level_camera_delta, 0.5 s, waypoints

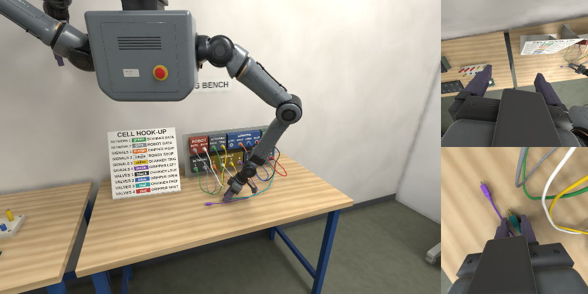R 29 692 1004, -53 85 9, 16 0 99, 28. L -681 29 1105, 2 99 10, 100 -2 0, 94. Base. Camera 714, 0 38 93, 100 0 0

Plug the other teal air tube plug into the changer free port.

R499501499500500499472 L500500500 B500500500
